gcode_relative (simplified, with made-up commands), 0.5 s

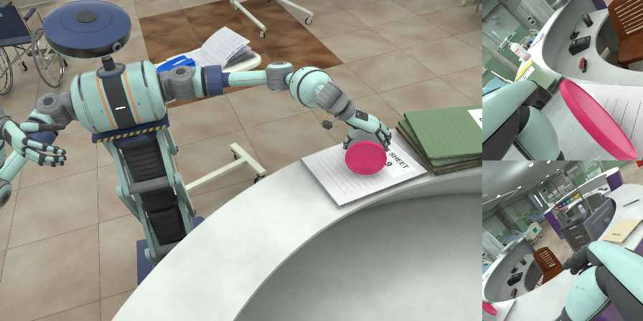R 470 -104 1420, -11 90 -41, 99 10 -4, 96, tips 15 -12 123, 21 106 124, 4 106 125, -13 107 122. L 490 734 1175, -9 14 -99, -45 -89 -8, 96, tips 16 16 121, 21 -103 125, 4 -99 126, -13 -98 122. Camera 1394 244 2011, -76 8 -65, 21 97 -12

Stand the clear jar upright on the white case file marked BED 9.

T2 G91 G1 X1.2 Y0.0 Z28.5 A-4.6 B-10.4 C0.2 S87.1
T2 M100 (thumb) -1.1 0.9 0.0
